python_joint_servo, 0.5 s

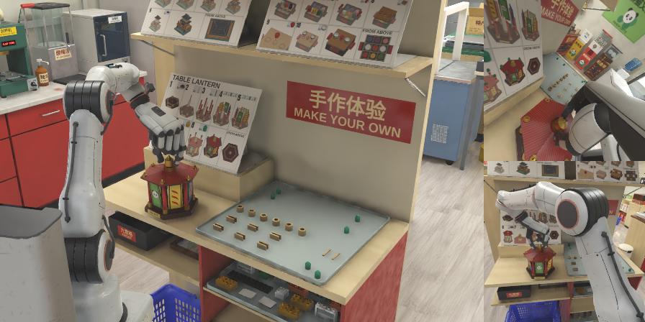R joints -14 26 76 -73 119 78, 631 7 179, -1 0 -100, -23 -97 0, 20, tips 21 37 176, 21 96 178, 10 62 93, -14 60 82, -31 57 75. Torso joints 453. Base. Camera -814 -572 831, 90 21 -39, 22 -97 0
arm.servo_j([-0.236, 0.448, 1.324, -1.269, 2.076, 1.361])
arm.gripper.move(0.020)
arm.move_thumb(0.021, 0.037, 0.176)
arm.move_index(0.021, 0.096, 0.178)
arm.move_middle(0.010, 0.062, 0.093)
arm.move_ring(-0.014, 0.060, 0.082)
arm.move_little(-0.031, 0.057, 0.075)
torso.move(0.453)
base.move(0.000, 0.000, 0.000)

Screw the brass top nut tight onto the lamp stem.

arm.servo_j([-0.245, 0.266, 1.576, -1.152, 1.637, 1.253])
arm.move_index(0.021, 0.096, 0.177)
arm.move_middle(0.009, 0.060, 0.102)
arm.move_ring(-0.014, 0.058, 0.090)
arm.move_little(-0.031, 0.056, 0.083)
